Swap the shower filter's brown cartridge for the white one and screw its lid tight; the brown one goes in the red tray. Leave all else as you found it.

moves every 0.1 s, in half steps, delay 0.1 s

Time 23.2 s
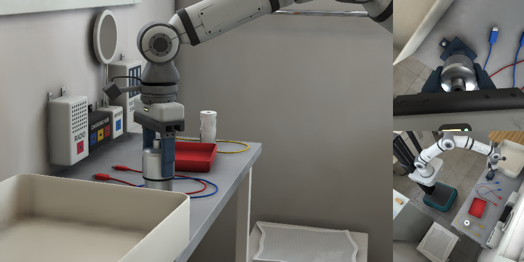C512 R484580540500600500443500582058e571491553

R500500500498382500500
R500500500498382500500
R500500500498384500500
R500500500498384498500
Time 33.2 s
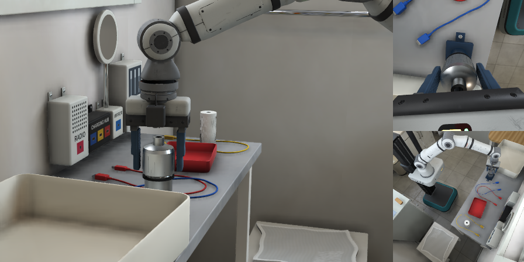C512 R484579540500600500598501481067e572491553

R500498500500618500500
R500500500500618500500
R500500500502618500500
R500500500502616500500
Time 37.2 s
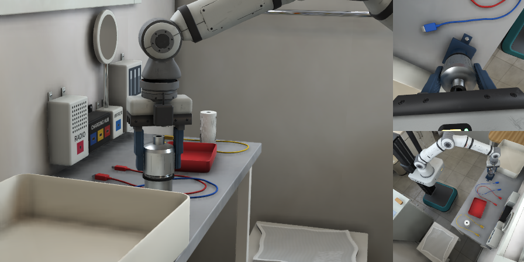C512 R484579541499600500594501535058e572490554

R500498498501382496500
R502498498501382496500
R502498498501382496500
R502498498500412498500
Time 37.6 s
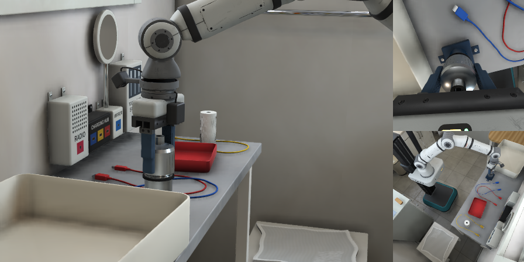C512 R484579540499600499537501593058e572490554

R502498500500456498500
hold
hold
R502498500502500498510
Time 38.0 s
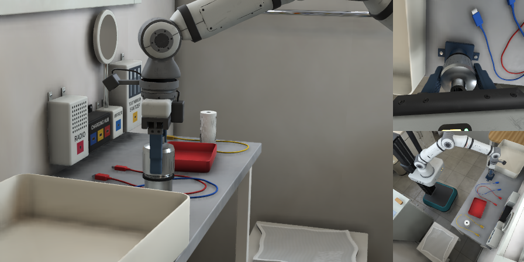C512 R484579540499600499508501600058e572490554

hold
hold
hold
hold
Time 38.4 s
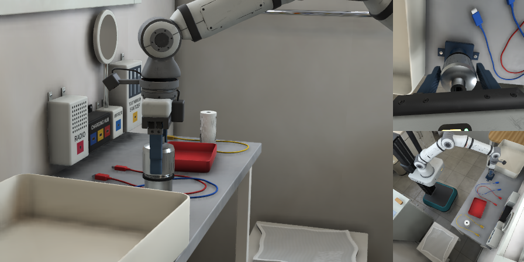C512 R484578540499600500507500600068e572490554

R500500500500528498500
R500500500500568500500
R500500500500598500500
R502500500500608500500
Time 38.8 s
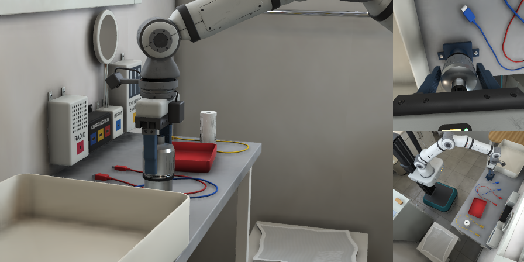C512 R484578540500600500537500593068e572491553

R502500500500610500500
R502500500502608500500
R500500500502608500500
R500500500500608500500
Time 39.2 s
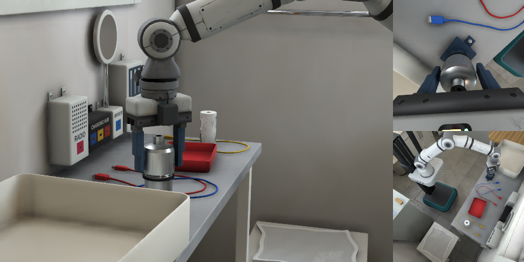C512 R484578540500600500591500541068e572490554

R500500500500610500500
R500498500500610500500
R500498500502608500500
R500500500502608500500
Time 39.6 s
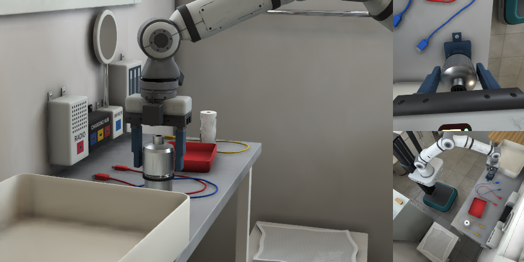C512 R484578540500600500594500465068e572491554

R502500500500608500500
R500500500500608500500
R500498500500610500500
R500500500500610500500
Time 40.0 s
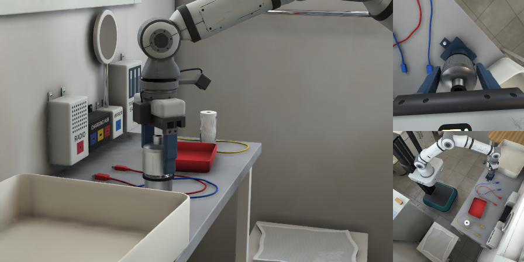C512 R484578541500600500543500410068e572491554

R502500500500608500500
R502498500502608500500
R500498500502608500500
R500500498500608500500
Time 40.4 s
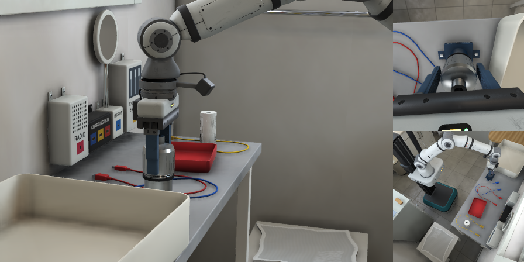C512 R484578540500600500468500405068e572490554

R500500500500610500500
R500500500500610500500
R500500500500582500500
R500500500500540500500
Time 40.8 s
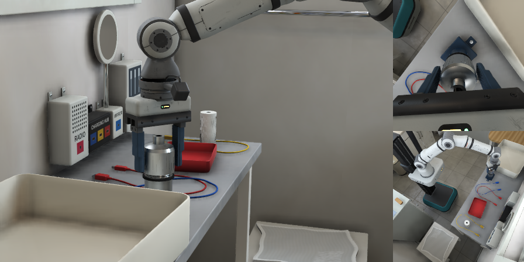C512 R484578540500600500411500454068e572491554

hold
R502498500500500500480
hold
hold
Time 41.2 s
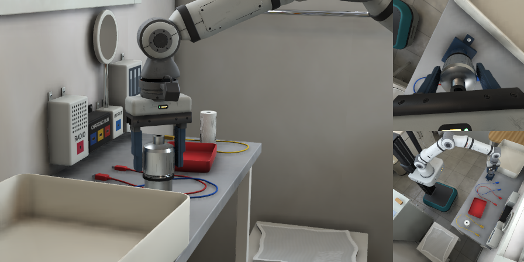C512 R484578540500600500407500462068e572491554

R500500500
hold
hold
hold
R500500500500474500500
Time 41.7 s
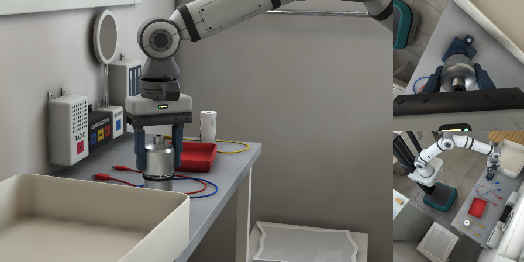C512 R484578540500600500407500462057e572491554

R500500500500432500500
R500500500500402500500
R500500500500392500500
R500500500500390500500
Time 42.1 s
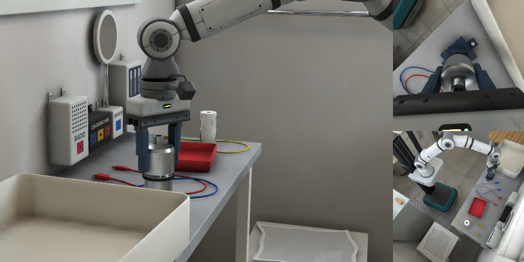C512 R484578540500600500429500429057e572491554

R500500500498390500500
R500500500498392500500
R500500500498392500500
R500500500498392498500
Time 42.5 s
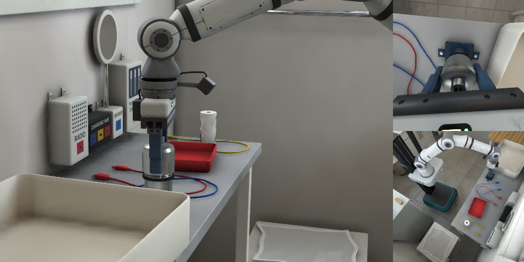C512 R484578540499600500499500400057e572490553

R500500500498390498500
R500500500498390498500
R500500500498390498500
R502500500498392498500
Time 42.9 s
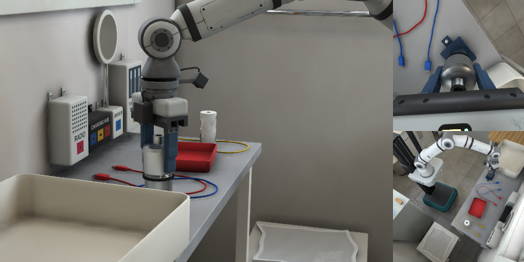C512 R484578540499600500569501428057e572490553

R502500500498392498500
R502498500498392498500
R502498500499390496500
R502496500499390496500
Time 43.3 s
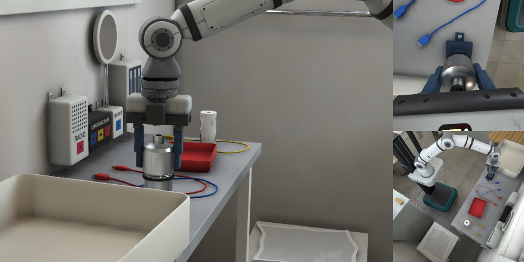C512 R484578540499600500600501496057e572490554

R502494500501392496500
R502492500501392496500
R502492500501390496500
R502490500500390498500
